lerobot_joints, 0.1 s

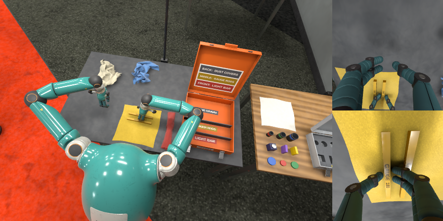R joints 114 51 -69 115 93 -81 -90, 438 -1 20, 0 21 -98, -100 2 0, 20, tips 0 -19 146, 12 18 146, -12 18 147. L joints 148 87 -103 119 -67 84 59, 449 236 104, 0 -1 -100, 100 1 0, 20, tips 0 19 146, 12 -18 146, -12 -18 147. Torso joints 321. Base. Camera -67 -209 1124, 46 3 -89, 16 -99 5
{"right_j1.pos": 114.5, "right_j2.pos": 51.2, "right_j3.pos": -69.3, "right_j4.pos": 114.5, "right_j5.pos": 93.2, "right_j6.pos": -80.7, "right_j7.pos": -89.9, "right_grip.pos": 16, "right_thumb_x.pos": 0.0, "right_thumb_y.pos": -19.2, "right_thumb_z.pos": 145.5, "right_index_x.pos": 11.5, "right_index_y.pos": 17.7, "right_index_z.pos": 146.1, "right_middle_x.pos": -11.5, "right_middle_y.pos": 17.8, "right_middle_z.pos": 146.6, "left_j1.pos": 147.9, "left_j2.pos": 86.6, "left_j3.pos": -102.9, "left_j4.pos": 118.8, "left_j5.pos": -67.4, "left_j6.pos": 83.8, "left_j7.pos": 58.6, "left_grip.pos": 16, "left_thumb_x.pos": 0.0, "left_thumb_y.pos": 19.0, "left_thumb_z.pos": 145.7, "left_index_x.pos": 11.5, "left_index_y.pos": -17.9, "left_index_z.pos": 146.3, "left_middle_x.pos": -11.5, "left_middle_y.pos": -18.1, "left_middle_z.pos": 146.6, "t1.pos": 321.1, "forward.pos": 0.0, "left.pos": 0.0, "turn_left.pos": 0.0}

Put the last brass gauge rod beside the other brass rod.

{"right_j1.pos": 114.9, "right_j2.pos": 51.2, "right_j3.pos": -68.9, "right_j4.pos": 114.6, "right_j5.pos": 93.7, "right_j6.pos": -81.1, "right_j7.pos": -89.6, "right_grip.pos": 16, "right_thumb_x.pos": 0.0, "right_thumb_y.pos": -19.0, "right_thumb_z.pos": 145.8, "right_index_x.pos": 11.5, "right_index_y.pos": 18.3, "right_index_z.pos": 146.1, "right_middle_x.pos": -11.5, "right_middle_y.pos": 17.9, "right_middle_z.pos": 146.6, "left_j1.pos": 147.9, "left_j2.pos": 86.6, "left_j3.pos": -102.9, "left_j4.pos": 118.9, "left_j5.pos": -67.4, "left_j6.pos": 83.8, "left_j7.pos": 58.6, "left_grip.pos": 16, "left_thumb_x.pos": 0.0, "left_thumb_y.pos": 19.7, "left_thumb_z.pos": 145.6, "left_index_x.pos": 11.5, "left_index_y.pos": -18.1, "left_index_z.pos": 146.4, "left_middle_x.pos": -11.5, "left_middle_y.pos": -17.8, "left_middle_z.pos": 146.5, "t1.pos": 321.1, "forward.pos": 0.0, "left.pos": 0.1, "turn_left.pos": 0.0}
